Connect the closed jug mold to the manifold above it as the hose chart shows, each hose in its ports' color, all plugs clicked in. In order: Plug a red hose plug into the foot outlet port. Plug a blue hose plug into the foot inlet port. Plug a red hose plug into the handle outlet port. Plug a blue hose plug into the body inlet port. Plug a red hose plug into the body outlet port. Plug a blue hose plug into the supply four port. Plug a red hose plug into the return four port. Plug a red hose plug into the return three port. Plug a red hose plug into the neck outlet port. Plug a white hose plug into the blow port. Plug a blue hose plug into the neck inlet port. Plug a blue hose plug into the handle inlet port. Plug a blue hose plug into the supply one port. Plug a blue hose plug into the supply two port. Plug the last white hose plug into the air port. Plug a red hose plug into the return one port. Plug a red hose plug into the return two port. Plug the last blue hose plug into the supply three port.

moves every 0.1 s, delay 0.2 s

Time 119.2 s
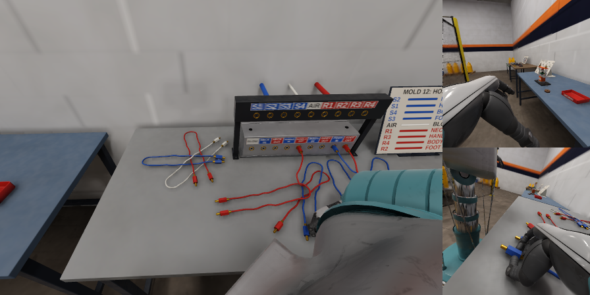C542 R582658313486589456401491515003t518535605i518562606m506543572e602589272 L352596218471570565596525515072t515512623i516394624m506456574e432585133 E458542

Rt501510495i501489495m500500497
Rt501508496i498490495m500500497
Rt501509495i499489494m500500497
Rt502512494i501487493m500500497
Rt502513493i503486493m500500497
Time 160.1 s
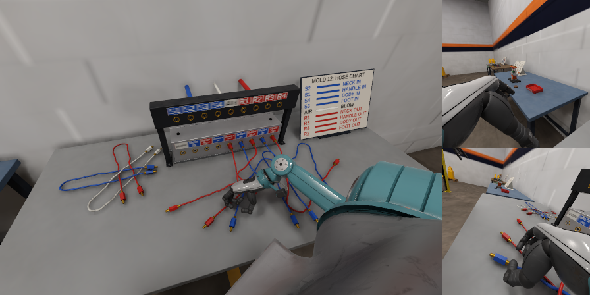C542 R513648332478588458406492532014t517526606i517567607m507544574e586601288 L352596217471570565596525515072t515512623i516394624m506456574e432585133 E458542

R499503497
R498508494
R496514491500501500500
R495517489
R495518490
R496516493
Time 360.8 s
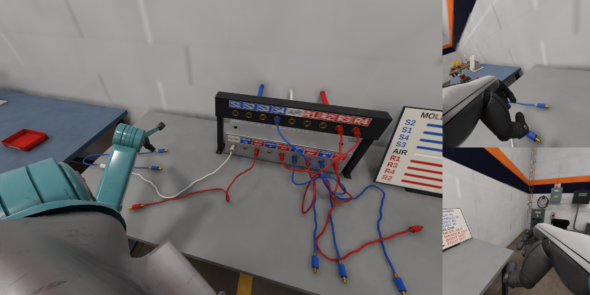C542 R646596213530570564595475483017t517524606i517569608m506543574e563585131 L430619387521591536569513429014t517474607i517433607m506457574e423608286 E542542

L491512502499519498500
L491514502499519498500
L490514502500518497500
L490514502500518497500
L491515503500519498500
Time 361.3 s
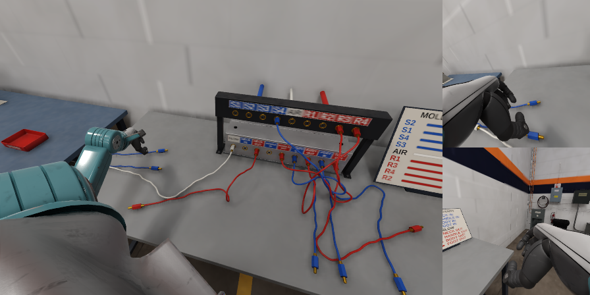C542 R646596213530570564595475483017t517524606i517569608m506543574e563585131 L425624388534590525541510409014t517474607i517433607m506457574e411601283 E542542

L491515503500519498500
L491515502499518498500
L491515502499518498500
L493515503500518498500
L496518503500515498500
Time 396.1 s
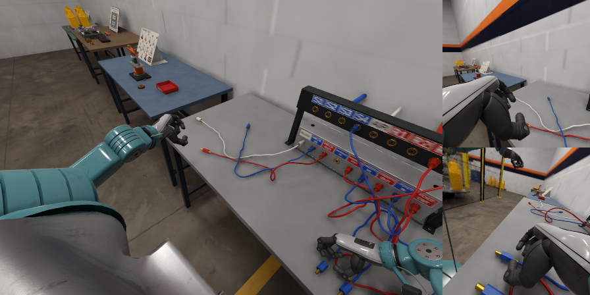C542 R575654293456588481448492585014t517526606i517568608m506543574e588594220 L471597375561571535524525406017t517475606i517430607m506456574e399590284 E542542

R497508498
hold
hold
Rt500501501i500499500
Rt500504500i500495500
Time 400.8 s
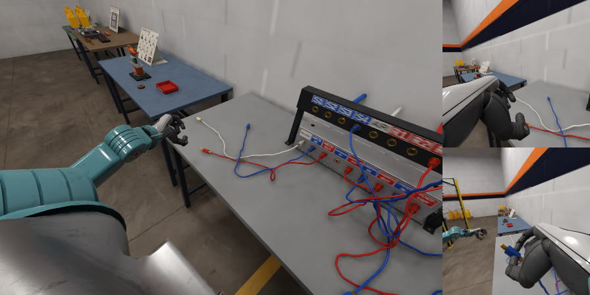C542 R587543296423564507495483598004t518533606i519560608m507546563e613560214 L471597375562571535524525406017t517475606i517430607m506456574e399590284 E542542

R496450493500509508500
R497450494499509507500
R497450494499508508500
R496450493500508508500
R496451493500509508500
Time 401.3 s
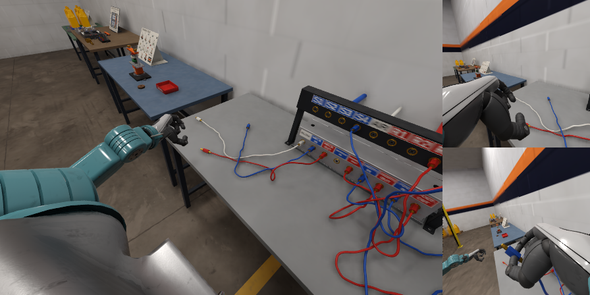C542 R585516293417553519513485598004t519534606i518559608m507546563e615549213 L471597375561571535524525406017t517475606i517430607m506456574e399590284 E542542

R496451493500509508500
R496451494500509508500
R496450494499509507500
R496450493499509507500
R496450493500509508500
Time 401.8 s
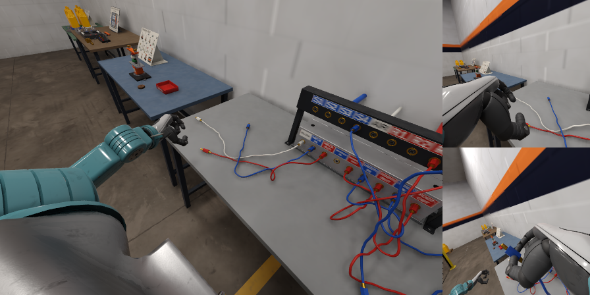C542 R583489290414540533530488595004t519534606i518560608m507546563e615534214 L471597375561571535524525406017t517475606i517430607m506456574e399590284 E542542

R495451493500508508500
R495451494500508508500e491464497
R496452494500509508500
R496454493500509507500
R496460494500507506500
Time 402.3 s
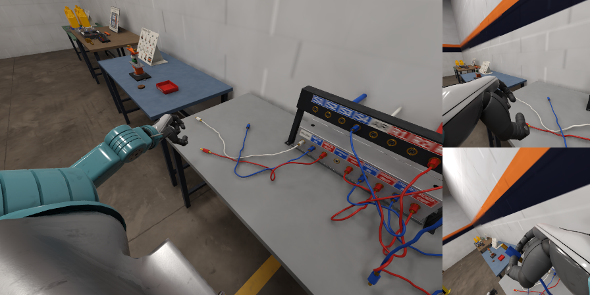C542 R580462287416529545546495589004t519534606i518560608m507546563e610515213 L471597375561571535524525406017t517475606i517430607m506456574e399590284 E542542

R497468496500506505500
R498477498500504503500
R499486498500503502500
R499493499
hold
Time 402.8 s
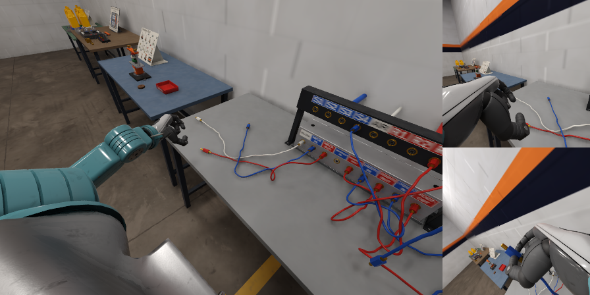C542 R579444285419521554555500583004t519534606i518560608m507546563e604503213 L471597375562571535524525406017t517475606i517430607m506456574e399590284 E542542

hold
hold
hold
hold
R501500500t501522485
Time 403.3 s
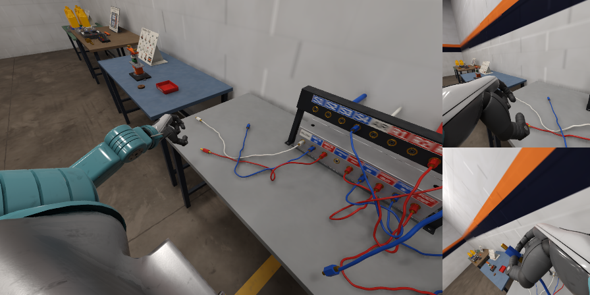C542 R579443285419521555556500583004t519534606i518560608m507546563e604502213 L471597375561571535524525406017t517475606i517430607m506456574e399590284 E542542

hold
hold
hold
hold
hold
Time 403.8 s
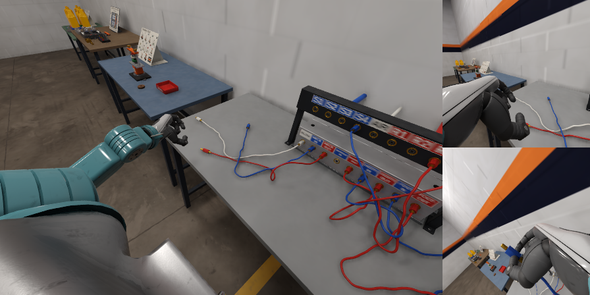C542 R579443285419521555556500583004t519534606i518560608m507546563e604502213 L471597375561571535524525406017t517475606i517430607m506456574e399590284 E542542

hold
hold
B501501500
B503506500
B506512501
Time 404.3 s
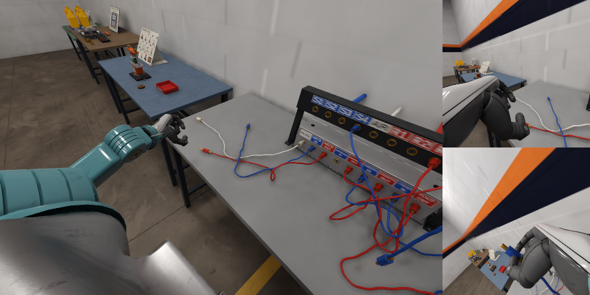C542 R579443285419521555556500583004t519534606i518560608m507546563e604502213 L471597375561571535524526406017t517475606i517430607m506456574e399590284 E542542

B509519502
B512524502
B514529502
B516535503
B518540504
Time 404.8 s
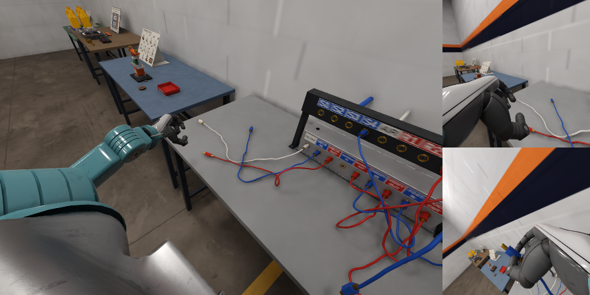C542 R579443285419521555556500583004t519534606i518560608m507546563e603502215 L471597375561571535524525406017t517475606i517430607m506456574e398590286 E542542

B520544504
B522548504
B524551504
R500500500 B526555504
B528558505
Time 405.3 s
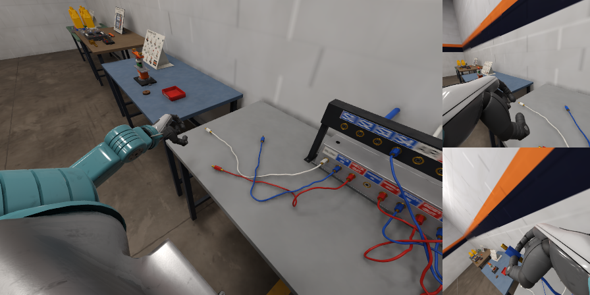C542 R579443285419521555556500583004t519534606i518560608m507546563e603502217 L471597375561571535524526406017t517475606i517430607m506456574e397590287 E542542

B528560505
B529562505
B530564506
B530564506
Rt501522486i506477482 B530564505
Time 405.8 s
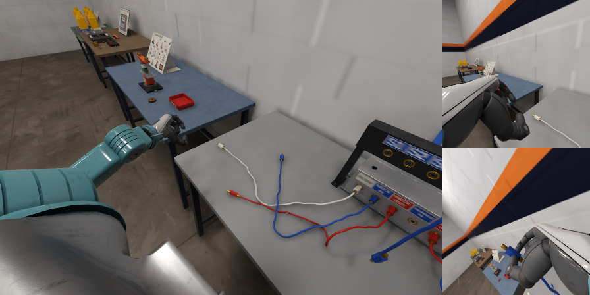C542 R579443285419521555556500583004t519534606i518560608m507546563e604503213 L471596375561571535524526406017t517475606i517430607m506456574e399590285 E542542

B530564505
B529564506
B529563506
B528561505
B527558505
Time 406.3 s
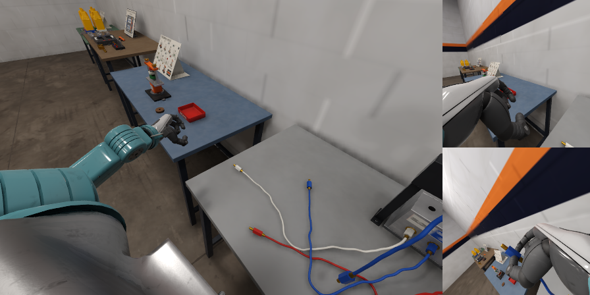C542 R579443285419521555556500583004t518534606i518560608m507546563e603502217 L471597375561571535524525406017t517475606i517430607m506456574e397590288 E542542

B526555505
B525552504
B523548504
B521544504
B518540503
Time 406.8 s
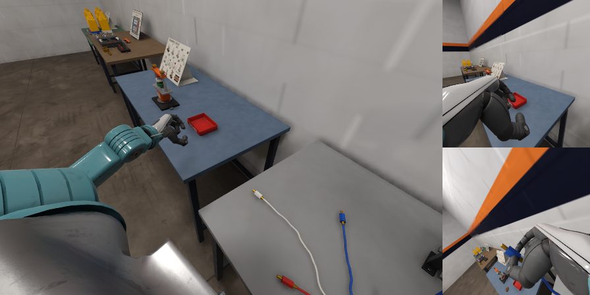C542 R579443285419521555556500583004t518534606i518560608m507546563e603502216 L471597375562571535524525406017t517475606i517430607m506456574e398590287 E542542

B516535503
B514530503
B512525502
B509519501
B506513501
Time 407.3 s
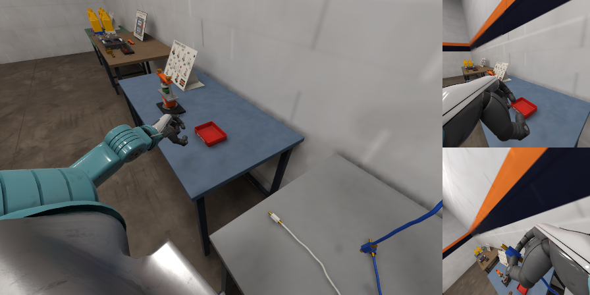C542 R579443285419521555556500583004t518534606i518560608m507546563e604502214 L471597375562571535524525406017t517475606i517430607m506456574e398590285 E542542

B503507501
hold
hold
hold
hold
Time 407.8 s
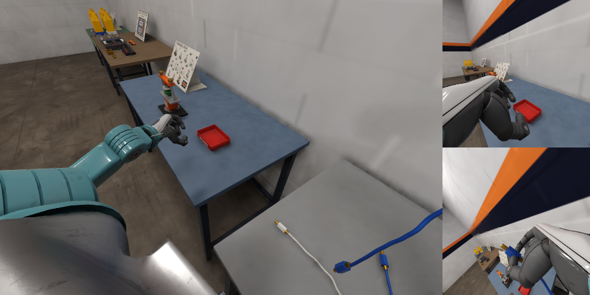C542 R579443285419521555556500583004t518534606i518560608m507546563e604503213 L471597375562571535524525406017t517475606i517430607m506456574e399590284 E542542

hold
E499500
E487500
E464500
E434500
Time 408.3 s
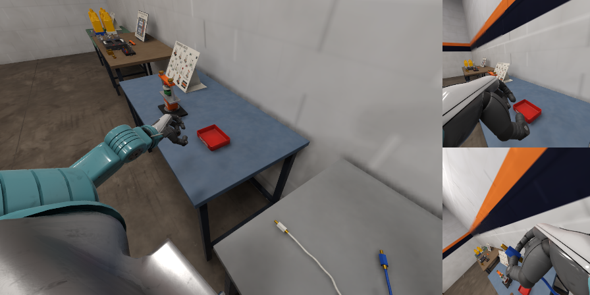C542 R578443286418521554555500583004t518534606i518560608m507546563e604503215 L469597375561571536525525407017t517475606i517430607m506456574e398590283 E541542

E404500
E378500
E358500
E347500
E345500
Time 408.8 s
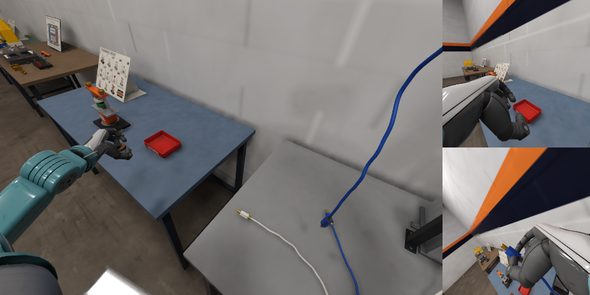C542 R547443315403521514514500599004t518534606i518560608m507546563e601502261 L410597348540571559563525427017t517475606i517430607m506456574e385590234 E516542

E353500
Ri506477481 E369500
E393500
E423500
hold
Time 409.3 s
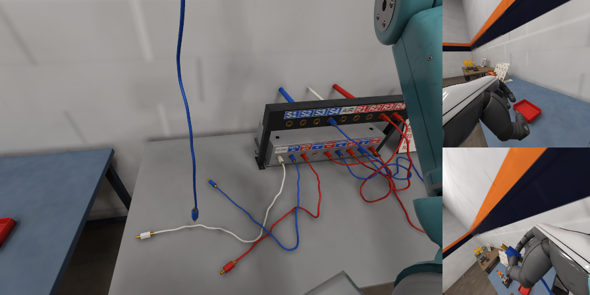C542 R471443323423521440439500579004t518534606i518560608m507546563e547502325 L352597248486571569597525494017t517475606i517430607m506456574e417590151 E470542

hold
hold
hold
hold
hold
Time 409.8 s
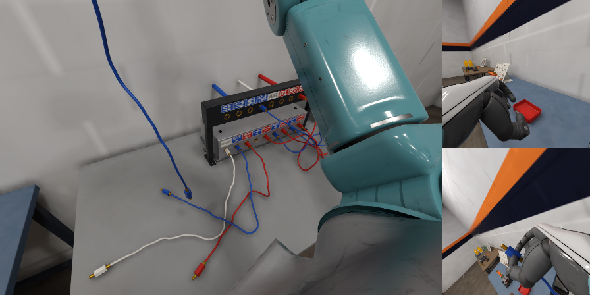C542 R453443316437521425424500565004t518534606i518560608m507546563e527502333 L352597218472571565596525514017t517475606i517430607m506456574e434590136 E458542

hold
Rt500521486
hold
hold
hold
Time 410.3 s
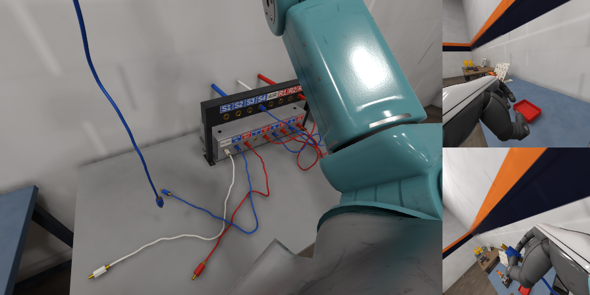C542 R452443316437521425424500565004t518534606i518560608m507546563e527502333 L352597218472571565596525514017t517475606i517430607m506456574e434590136 E458542

R499500500
R498500500
R496500500
R494500499
R492500499
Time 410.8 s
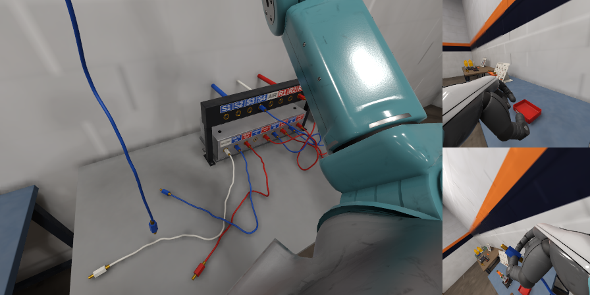C542 R452443316437521425424500565004t518534606i518560608m507546563e526502333 L352597218472571565596525514017t517475606i517430607m506456574e434590136 E458542

R490500499
R488501499
R486503498501501499500
R483508498502502498500
R482512498503503497500
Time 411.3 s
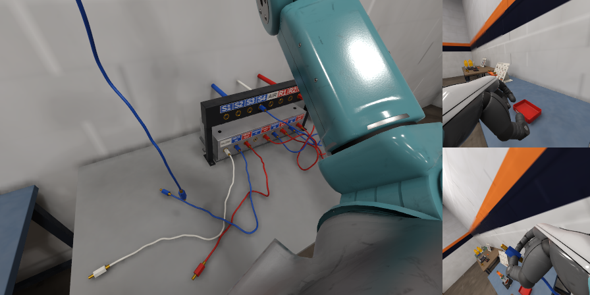C542 R447443315437521425424500565004t518534606i518560608m507546563e523502331 L352597218472571565596525514017t517475606i517430607m506456574e434590136 E458542

R481518497504503496500
R480521497505504496500
R480524498505505495500
R480525498506505494500
R481526498506505494500
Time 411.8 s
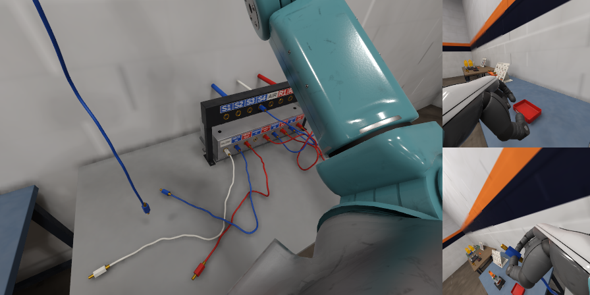C542 R436452314434530431428500569004t518534606i518560608m507546563e519504331 L352597218472571565596525514017t517475606i517430607m506456574e434590136 E458542

R482526498505505494500
R483526499504506495500
R484527499504506495500
R487528500503506495500
R489529500502506495500e501506504
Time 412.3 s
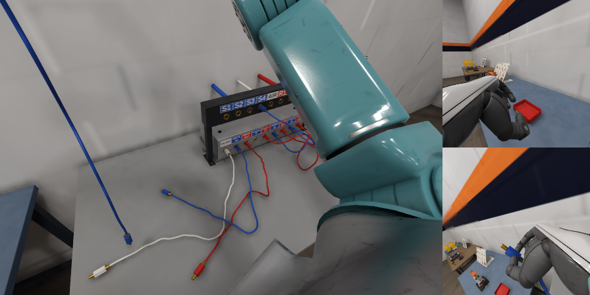C542 R427467314431543441435501576004t518534606i518560608m507546563e516507332 L352597218472571565596525514017t517475606i517430607m506456574e434590136 E458542

R493530502501507495500
R497529503500507496500
R501530505500507496500
R504530506500506496500t499518489i505479483m500500499
R508530508500507495500t498514492i504482486m500500498
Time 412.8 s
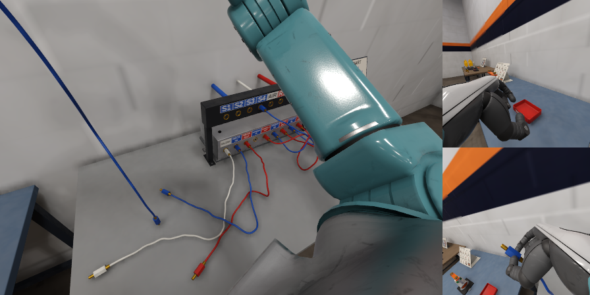C542 R422483315429550451445504583004t518534606i518560608m507546563e518513335 L352597218472571565596525514017t517475606i517430607m506456574e434590136 E458542

R511530509500507495500t498510495i504485489
R515530511499507495500t498509495i503486490
R517530512499508495500
R519531514499508494500m500500501e520509508
R521531515498509494500t500512493i504484488
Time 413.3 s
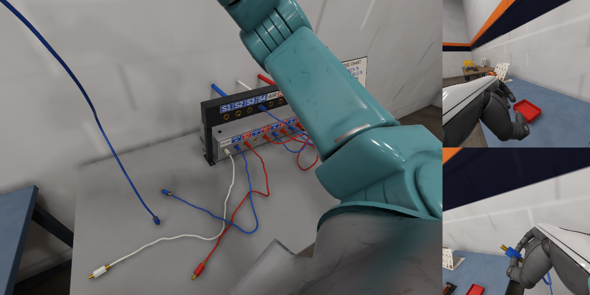C542 R428499320427555460457509590004t516533606i518560608m507546561e525520340 L352597218472571565596525514017t517475606i517430607m506456574e434590136 E458542

R523531516498509493500t501515492i504482486
R524530517498509493500t501517490i505480484
R525530519498510493500t502520488i505478482
R526531520497510493500t502522487i505477481
R528531521497510493500i505477480
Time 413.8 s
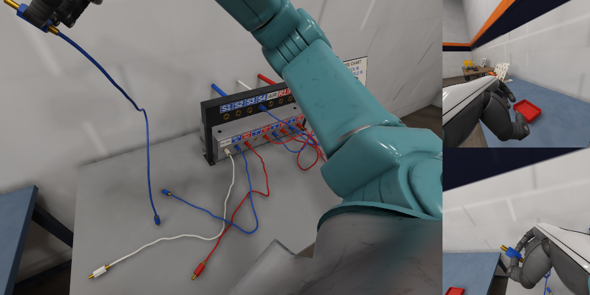C542 R440516329427562470474516595004t516533606i518559608m507546562e537526344 L352596218472571565596525514017t517475606i517430607m506456574e434590136 E458542

R529531522498510493500
R530531524498510493500e529509501
R531531524498510493500
R531530524497510493500
R531531524497510493500t502519489i504479483
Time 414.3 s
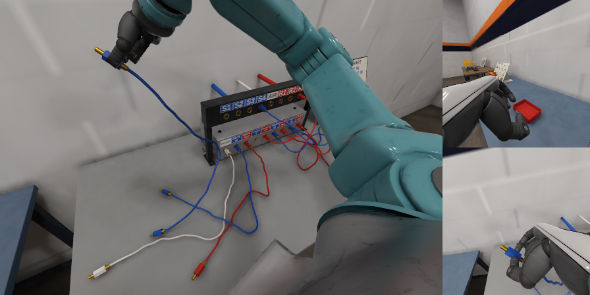C542 R458535342431570482497522597004t516533606i519559608m507546562e552532345 L352596218472571565596525514017t517475606i517430607m506456574e434590136 E458542

R531531524498510493500t501515492i503482486
R531531524498510493500t501511495i503485489m500500499
R531530524498510493500t500508496i502487491
R531531524498510492500m500500501
R532531523498510492500
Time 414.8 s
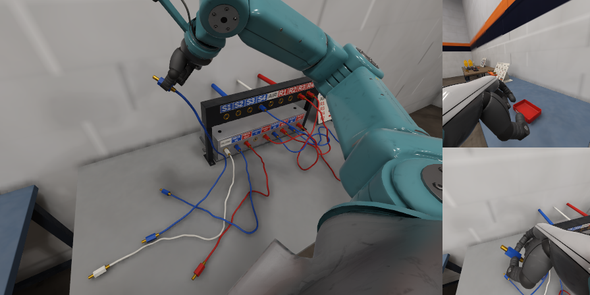C542 R473550354437577490516526595004t516533606i518559608m507546561e567538342 L352596218472571565596525514017t517475606i517430607m506456574e434590136 E458542

R533531521498510493500
R534531519499511493500
R536531517500511492500
R538531515501512491500
R539532513502512491500
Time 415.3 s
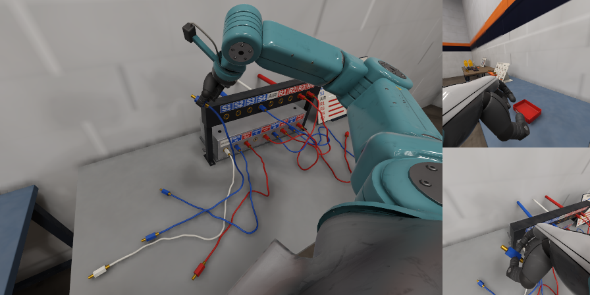C542 R491567366446584498537525589004t516533606i518559608m507546563e579542337 L352596218472571565596525514017t517475606i517430607m506456574e434590136 E458542

R540532511502512491500
R541532511502512491500
R540532511502512491500
R540533511502512491500
R540533512502511491500t501508496
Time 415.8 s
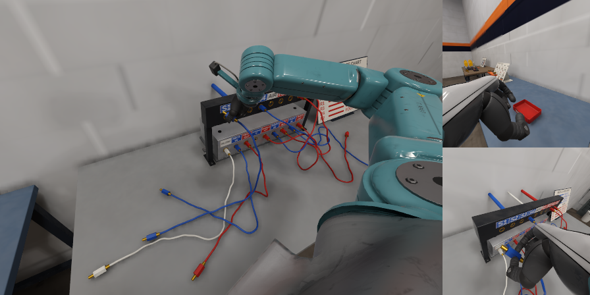C542 R513584373461592511559515579004t516533606i518559608m507546563e589544331 L352596218472571565596525514017t517475606i517430607m506456574e434590136 E458542

R540532512502511491500
R540532511502512491500
R540533511502512491500
R540533512502512491500t501510495i503487490
R539532512503512491500
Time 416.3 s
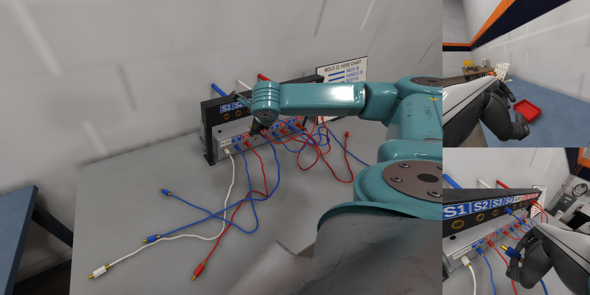C542 R535602379480596521576502565004t517533606i518559608m507546563e593544327 L352596218472571565596525514017t517475606i517430607m506456574e434590136 E458542

R536533513502511492500t501513494i504485489
R530534515502510493500t501515492i504483488
R521534517502508494500t501518490i504481486e487511509
R513535520501506495500t501520488i505479484e480513513
R502534524501503497500t502522486i506478482e476517514
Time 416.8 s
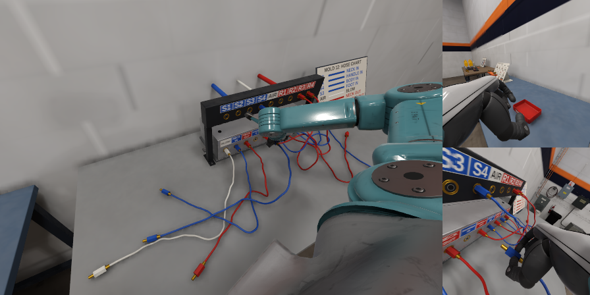C542 R556622387500597526587487547004t518533606i518559608m507546563e590549329 L352597218472571565596525514017t517475606i517430607m506456574e434590136 E458542

R494535525i505478482
R489532525500501499500
R487527524
R488520521
R490515516
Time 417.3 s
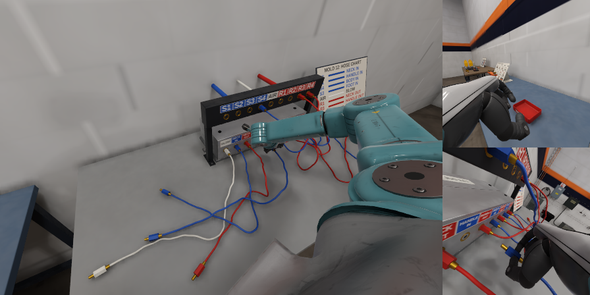C542 R555638399505596526588484544004t518533606i518559608m507546563e576560336 L352597218472571565596525514017t517475606i517430607m506456574e434590136 E458542

R493509510
R496505506
Rt501519489i505480485
R499501501t500515492i504483488m500500498
Rt499511494i503486491
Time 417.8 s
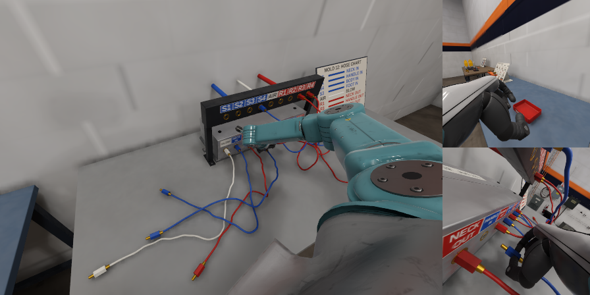C542 R551644406504596526588484544004t518533607i518559608m507546563e570564338 L352597218472571565596525514017t517475606i517430607m506456574e434590136 E458542

Rt499509495i502488492m500500499
R500499500
hold
hold
R500500500
R499500502500499500500m500500501
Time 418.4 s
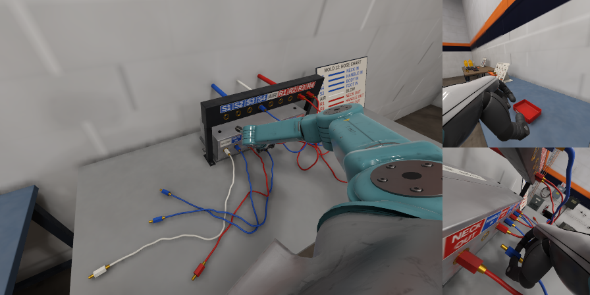C542 R551644406504596527588484544004t518533606i518559608m507546561e569564338 L352597218472571565596525514017t517475606i517430607m506456574e434590136 E458542

R498500504
R496500508499498500500
R493500514498497499500
R492500516498497499500
R493500513498497499500
R495500509
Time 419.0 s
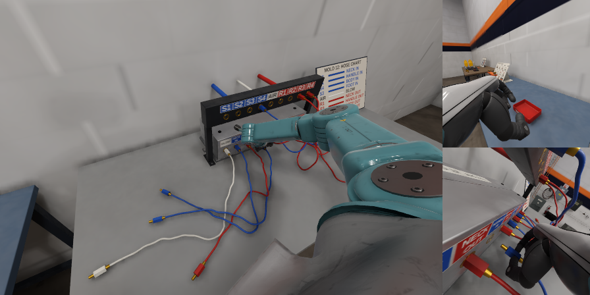C542 R549645410504597525587484547004t518533606i518559608m507546562e565565339 L352597218472571565596525514017t517475606i517430607m506456574e434590136 E458542

R498499505
R499500502
R500500501
hold
hold
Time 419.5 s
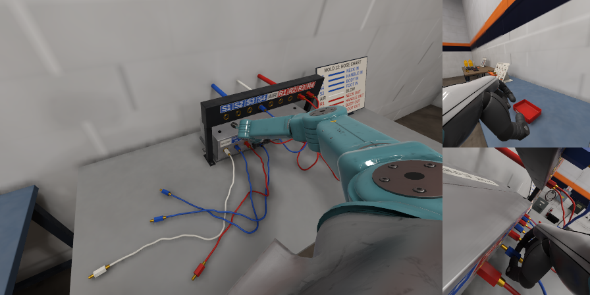C542 R547645414504597524586484549004t518533606i518559608m507546562e562566339 L352597218472571565596525514017t517475606i517430607m506456574e434590136 E458542

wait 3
R500499499
hold
R500500500
hold
hold
R500500501
R499500502
R499500503
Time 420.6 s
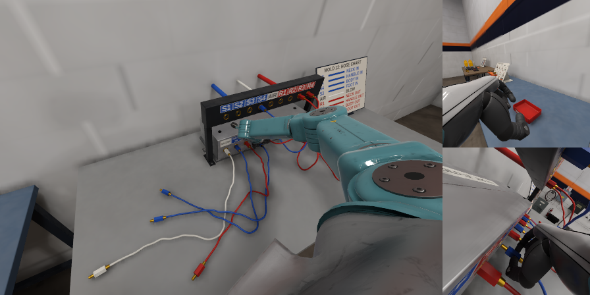C542 R547645413504597524586484549004t518533606i518559608m507546562e562566339 L352597218472571565596525514017t517475606i517430607m506456574e434590136 E458542

R498500503
R498500503
R498499502
R499500502
R500501502
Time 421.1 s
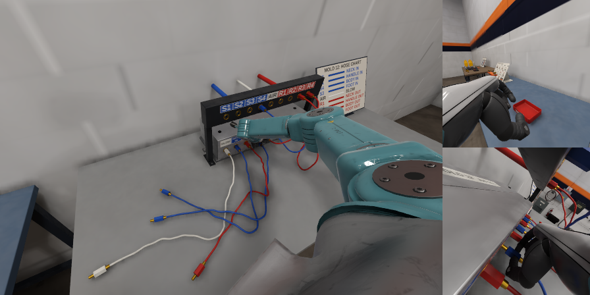C542 R546645415504597524586484549004t518533606i518559608m507546562e560566339 L352597218472571565596525514017t517475606i517430607m506456574e434590136 E458542

R499501502t500512493i503486491
R499500502t500515492i503484490
Rt501517490i504482488
Rt501519489i504480486
R498499501t502521487i504478484
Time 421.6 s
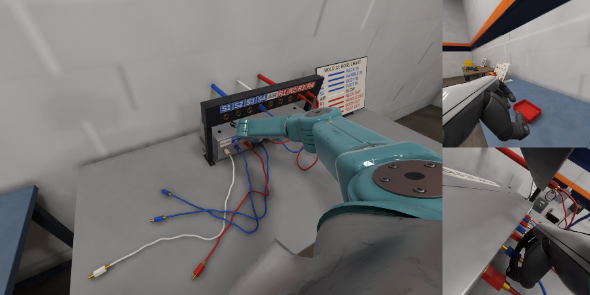C542 R546645415504597524586484549004t517533606i519559608m507546562e560567340 L352597218472571565596525514017t517475606i517430607m506456574e434590136 E458542

Rt503523486i505478483
hold
R499500501
hold
R497499503
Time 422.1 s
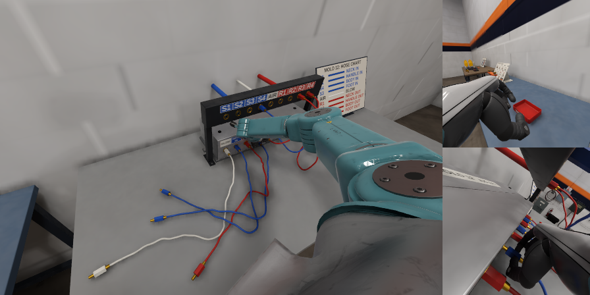C542 R546645415504597524586484549004t517533607i518559608m507546562e560567340 L352597218472571565596525514017t517475606i517430607m506456574e434590136 E458542

R495498504501501500500
R494498506501502501500
R494498506501503501500
hold
R496498504
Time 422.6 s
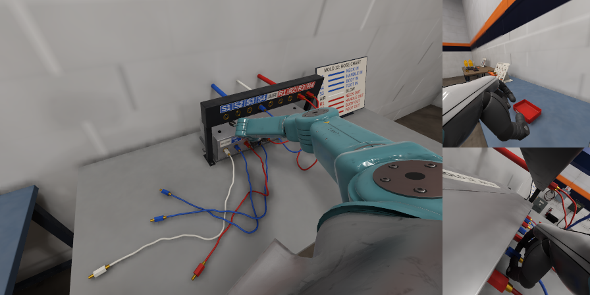C542 R545644417505597524587484546004t517533607i518559608m507546562e557568340 L352597218472571565596525514017t517475606i517430607m506456574e434590136 E458542

hold
hold
R496499505500500503500
R495498506499501505500
R494498507501501500500
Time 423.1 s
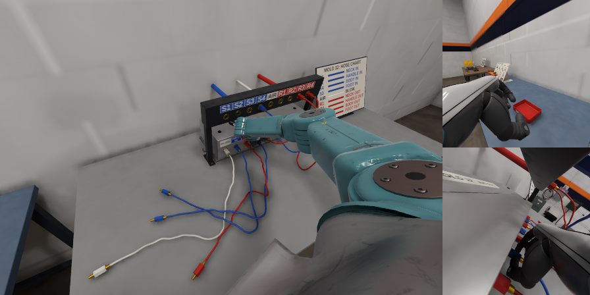C542 R545644417504597524588485546004t516533607i518559608m507546562e556568340 L352597218472571565596525514017t517475606i517430607m506456574e434590136 E458542

R493497508503501495500t505523484
R493498509500502501500
R493499509497502508500
R493499508501500503500
R494497505506500496500
